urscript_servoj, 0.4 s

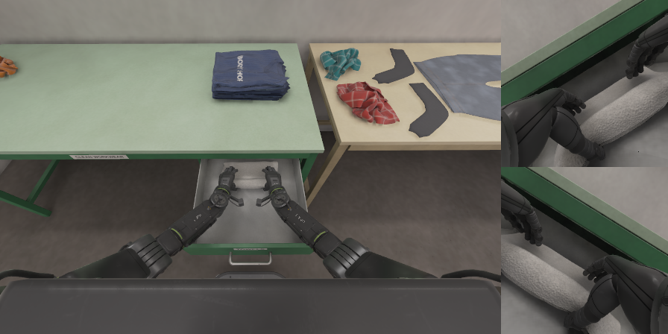R joints 15 6 -39 51 -87 -16 125, 546 -63 646, 44 23 -87, 89 0 45, 70, tips 12 -2 104, 18 80 106, 3 80 106, -11 81 102, -23 80 90. L joints 17 9 -47 52 -79 -19 125, 545 66 645, 43 -24 -87, -90 0 -44, 69, tips 12 1 105, 17 -81 106, 3 -80 106, -10 -81 102, -23 -80 90. Torso joints 755. Base. Head 0 57. Camera 121 0 1411, 54 0 -84, 0 -100 0
servoj([0.2638, 0.1059, -0.6889, 0.8858, -1.5239, -0.2856, 2.1807]) # right
rq_move(34) # right
set_thumb([0.012, -0.002, 0.104]) # right
set_index([0.018, 0.080, 0.106]) # right
set_middle([0.003, 0.080, 0.106]) # right
set_ring([-0.011, 0.081, 0.102]) # right
set_little([-0.023, 0.080, 0.090]) # right
servoj([0.2991, 0.1578, -0.8143, 0.8990, -1.3847, -0.3344, 2.1782]) # left
rq_move(37) # left
set_thumb([0.012, 0.001, 0.105]) # left
set_index([0.017, -0.081, 0.106]) # left
set_middle([0.003, -0.080, 0.106]) # left
set_ring([-0.010, -0.081, 0.102]) # left
set_little([-0.023, -0.080, 0.090]) # left
set_torso([0.755])
set_base([0.000, 0.000, 0.0000])
set_head([-0.0004, 0.9990])

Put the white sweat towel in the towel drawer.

servoj([0.2432, 0.0962, -0.6300, 0.9107, -1.4086, -0.2850, 1.9789]) # right
rq_move(26) # right
set_thumb([0.011, -0.005, 0.104]) # right
set_index([0.018, 0.081, 0.106]) # right
set_little([-0.024, 0.081, 0.089]) # right
servoj([0.2822, 0.1607, -0.7834, 0.9257, -1.2853, -0.3630, 2.0177]) # left
rq_move(21) # left
set_thumb([0.008, 0.005, 0.104]) # left
set_index([0.017, -0.080, 0.106]) # left
set_little([-0.023, -0.082, 0.090]) # left
set_base([0.000, 0.000, 0.0001])
